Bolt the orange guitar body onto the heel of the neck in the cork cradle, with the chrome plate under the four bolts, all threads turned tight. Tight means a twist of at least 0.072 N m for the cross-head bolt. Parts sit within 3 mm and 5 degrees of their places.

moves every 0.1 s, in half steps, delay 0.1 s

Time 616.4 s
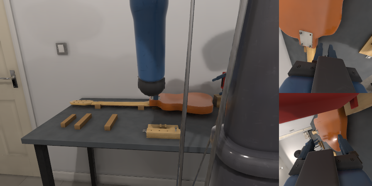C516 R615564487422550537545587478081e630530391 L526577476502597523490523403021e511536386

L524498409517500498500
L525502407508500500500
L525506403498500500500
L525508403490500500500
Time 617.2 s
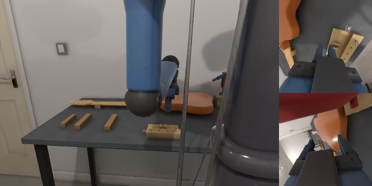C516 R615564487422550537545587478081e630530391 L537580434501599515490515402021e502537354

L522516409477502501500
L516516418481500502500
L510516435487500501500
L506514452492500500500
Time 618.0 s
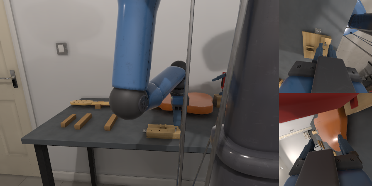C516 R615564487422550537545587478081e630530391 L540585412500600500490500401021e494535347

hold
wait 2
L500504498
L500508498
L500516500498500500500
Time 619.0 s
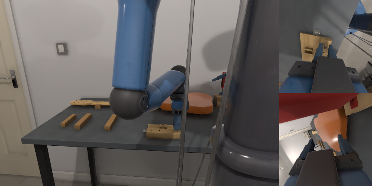C516 R615564487422550537545587478081e630530391 L541590412500600499490499401021e494535347

L500508500
hold
hold
L500498500500502500479
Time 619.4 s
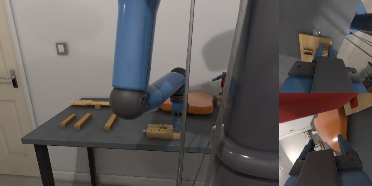C516 R615564487422550537545587478081e630530391 L540591412500600499490499401021e494535347

hold
hold
hold
hold
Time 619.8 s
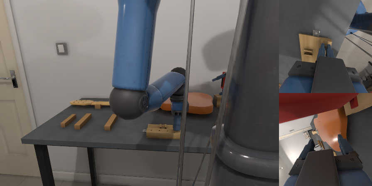C516 R615564487422550537545587478081e630530391 L540591412500600499489499401008e494535347

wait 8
L500498500
L500494500
L500486500
L500478498
L498472498
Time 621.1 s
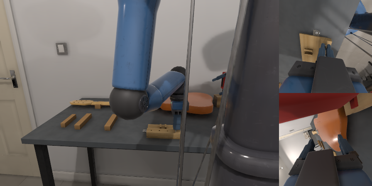C516 R615564487422550537545587478081e630530391 L540589412500600499489499401008e494535347

L500468500
L500474500
L500484500
L500492500
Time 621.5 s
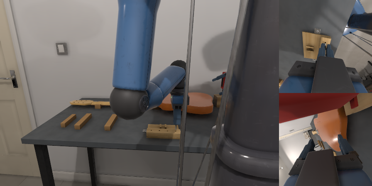C516 R615564487422550537545587478081e630530391 L540583412500600499489499401008e495535348

hold
hold
hold
L501494506
L500486516
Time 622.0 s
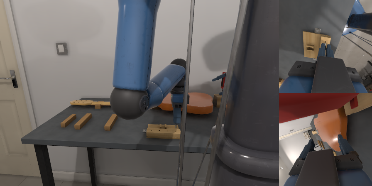C516 R615564487422550537545587478081e630530391 L541582412500600499489499401008e495535348

L500480535504500499500
L500474553509500498500
L498470575515500497500
L494468593521500497500
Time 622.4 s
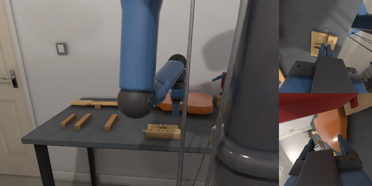C516 R615564487422550537545587478081e630530391 L541577424502600506489506401008e500537353

L489470606528500496500
L488474612529498496500
L488478612526498495500
L488482610519500496500
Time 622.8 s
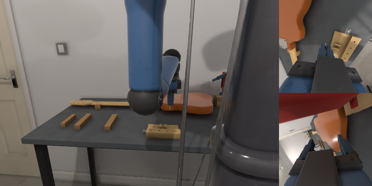C516 R615564487422550537545587478081e630530391 L538571448505597524490525404008e506538363

L488486608508500500500
L489490606498500502500
L489494604485500503500
L492496603478500505500
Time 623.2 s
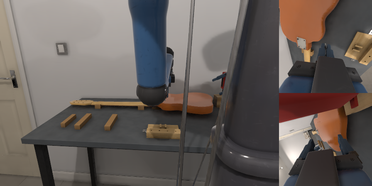C516 R615564487422550537545587478081e630530391 L536569471505597523490523403008e513536384

L491496598474500505500
L490496592476500505500
L491500576481500504500
L491506557485500503500
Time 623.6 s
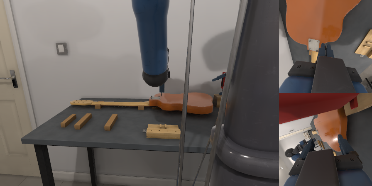C516 R615564487422550537545587478081e630530391 L534569491501600505489505401008e517526411

L492508535489500502500
L494508519
L498508508
L500506500500500500500
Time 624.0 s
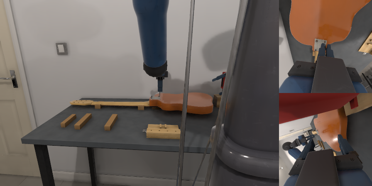C516 R615564487422550537545587478081e630530391 L533571497501600500489500401008e518521419

L500502498
hold
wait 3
L498502500
L498506500
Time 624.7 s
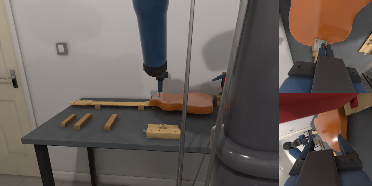C516 R615564487422550537545587478081e630530391 L533572497501600500489500401008e518521419

L498510502
L498514502
L496514501
L498512500
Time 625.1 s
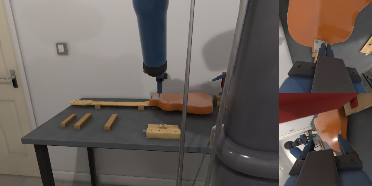C516 R615564487422550537545587478081e630530391 L532575497501600500489500401008e517521419

L500510500
L500510500
L500508500
hold
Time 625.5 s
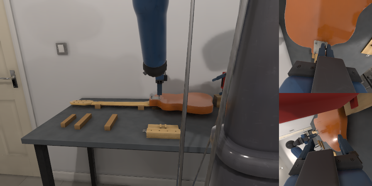C516 R615564487422550537545587478081e630530391 L532577497501600500489500401008e517521419

L500500500
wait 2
L500504500
L500508500
L500514500
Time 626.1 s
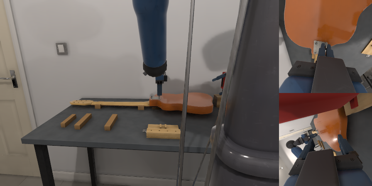C516 R615564487422550537545587478081e630530391 L532578497501600500489500401008e517521419

L498518498
L498520498
L500518500
L500512500
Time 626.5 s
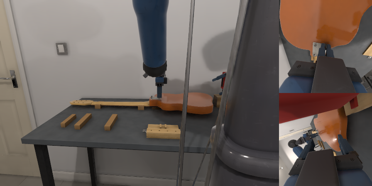C516 R615564487422550537545587478081e630530391 L532582497501600500489500401008e517521419

L500508500502500502513
hold
hold
hold
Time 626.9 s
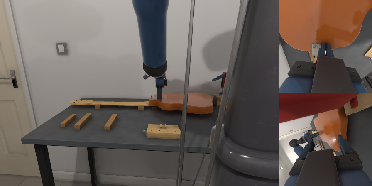C516 R615564487422550537545587478081e630530391 L532583497500600500489500401008e518522418

hold
hold
hold
hold
R514492501505502485497 L500496500
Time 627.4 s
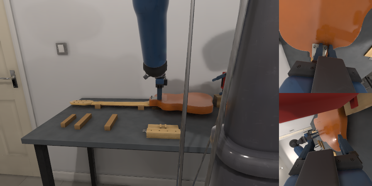C516 R615564487422550537545587478081e630530391 L532583497500600500489500401021e518522418

R531484501509504469500 L500490500500498500510
R546472498510504463500 L498480500500498498500
R556462496510502463497 L494476499501496496522
R562458495510502463500 L488478497500492490500
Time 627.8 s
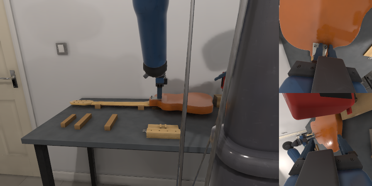C516 R623559487435563543562576482075e629531388 L532580497501600500490500400032e517522418

R562458497508502463500 L480484496501488486517
R557460500506500462500 L472492498502484482500
R554460506504500462497 L467498499503480478513
R541464517504500462500 L468502497503478476500
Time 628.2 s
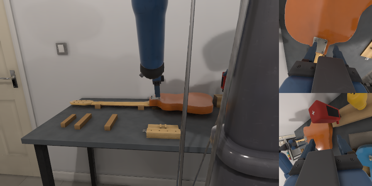C516 R636550486455576547581557485072e631530390 L527577497512599502501502400063e512524415

R526468530502500464500 L468502497503478476512
R509474545502498464500 L466502499503478476500
R498478557502498462500 L466502497503478476513
R491480559500498461500 L466502499505478477500
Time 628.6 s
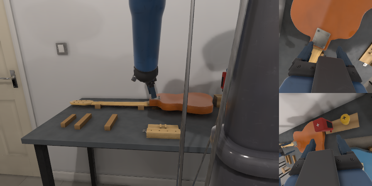C516 R641544494478585548594532487072e629527398 L519578496529595508518503402088e505527411

R490482555498498463500 L466502499505478477500
R492484547499498469500 L469500499503480478500
R494486538499498475500 L474500498502484482500
R498490526500500484500 L482500498501488488500
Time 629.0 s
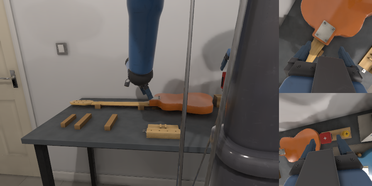C516 R639540505499588547599507488072e625522407 L512578496543589516534501406094e501528407

R499496514498500491500 L490500498501492494500
R501498506499500496500
L500498500500500498500
hold
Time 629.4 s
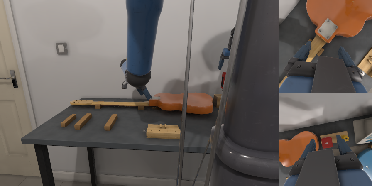C516 R639539509505589546599500488072e624520410 L511578496546587519538500408094e500529406

L498500500500500500500
hold
hold
hold
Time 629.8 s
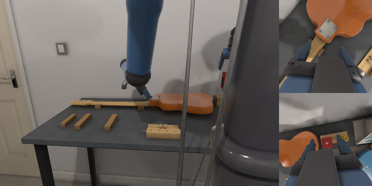C516 R639539509505588546599500488072e624521409 L510578496546587519538500408094e500529407

R500504498 L502500500
R501512496 L503500503
R499524494 L503498505
R500534492 L503498503
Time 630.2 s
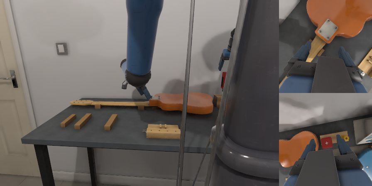C516 R639542508505589546599500488072e624522408 L511578496546587519538500408094e500528407

R501542494502500500500
R501546496
R500546498
R498544500
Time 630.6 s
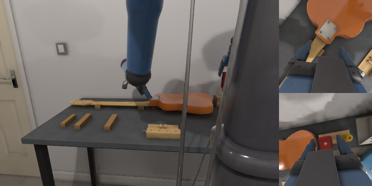C516 R639552507505588547599501488072e623524404 L511578497546587519538500408094e500528407

R498540500
R500532500500500500460
R500520500500500500460
R500510498500500500460
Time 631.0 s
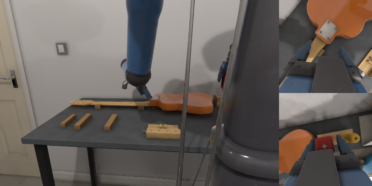C516 R639559507505588547599501488072e623525403 L511578497546587519538500408094e500528407

R500506498
hold
R500498500500500500460
R500498500500500500490
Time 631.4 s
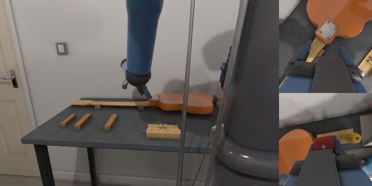C516 R639560507505588547599501488046e623525402 L511578497546587519538500408094e500528407

R500498500500500500490
R500498500500500500490
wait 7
R498496498
hold
hold
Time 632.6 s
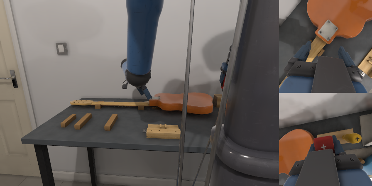C516 R639560507505588547599500488046e623525402 L511578497546587519538500408094e500528407

R500492498
R500486498
R500472498
R498460498
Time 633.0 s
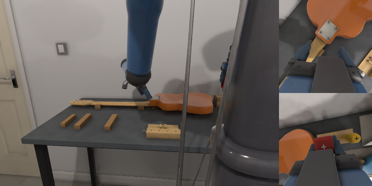C516 R639559507505588547599501488046e623525403 L511578497546587519538500408094e500528407

R498446498
R500440500
R500440500
R498446498
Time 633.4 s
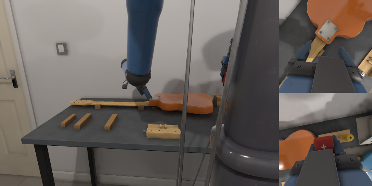C516 R639547507505588547599501488046e624523406 L511578497546587519538500408094e500528407

R495458493
R493472486500498500500
R485484476500496500500
R472490469500494500500
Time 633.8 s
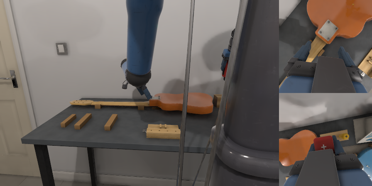C516 R638540505505588547599501489046e623523406 L511578497546587519538500408094e500528407

R456494466500492500500
R444494467500490500500
R428494472500488500500
R415494475500486500500
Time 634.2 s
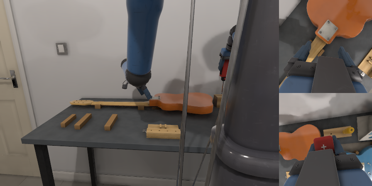C516 R627539498502588547600500496046e619526401 L511578497546587519538500408094e500528407

R405496485500484500500
R398498496500482500500
R395496503502480500500
R392496505502480500500
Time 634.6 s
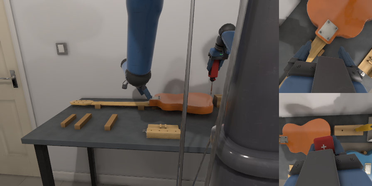C516 R606538496496588547600500508046e612527400 L511578497546587519538500408094e500528407

R392498505500482500500
R392498505500482500500
R392496507500480502500
R392496507500480502500
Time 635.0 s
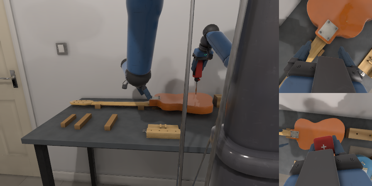C516 R582539498490588546597500522046e603524403 L511578497546587519538500408094e500528407

R392496505500480500500
R392498505502482500500
R392496505502482500500
R397496504500482500500
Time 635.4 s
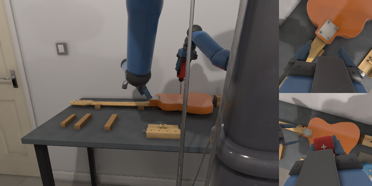C516 R558539499483588544593500536046e594520407 L511578497546587519538500408094e500528407

R407496504500482500500
R419498505500486502500
R436496502500488502500
R451496501502490500500
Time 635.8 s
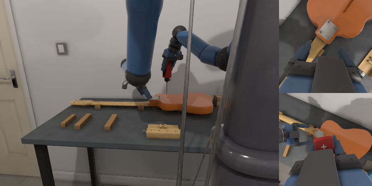C516 R538539501478588541588500547046e586514411 L511578497546587519538500408094e500528407

R469496501502494500500
R484496500
R492496498
hold
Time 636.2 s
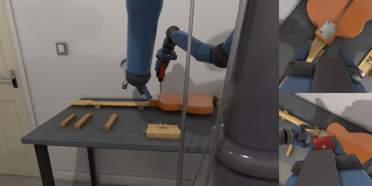C516 R532539501476588541586500550046e584512411 L511578497546587519538500408094e500528407

R500498498500498500500
hold
hold
R502496500
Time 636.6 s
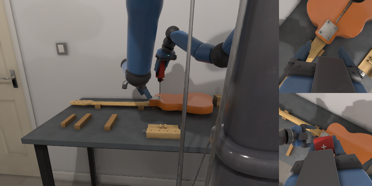C516 R532539501476588540586500551046e584512411 L511578497546587519538500408094e500528407

hold
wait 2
R499498496
R497500493
R496504491
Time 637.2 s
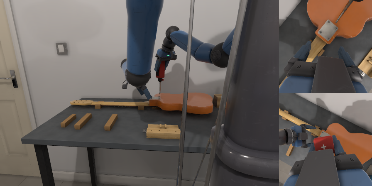C516 R532539501476588540586500551046e584513411 L511578497546587519538500408094e500528407

R496506489
R496508489
R496508491
R497508493
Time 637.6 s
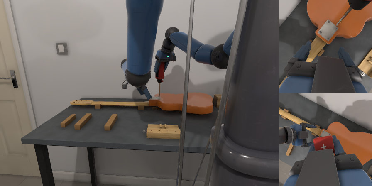C516 R531541499476588540586500551046e584514410 L511578497546587519538500408094e500528407

R499508496
R500506498
R502502500
hold
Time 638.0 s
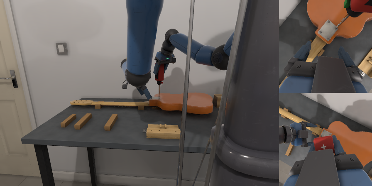C516 R530543498475588540586501551046e584514409 L511578497546587519538500408094e500528407

hold
hold
R502504500
R502510500
R502516500
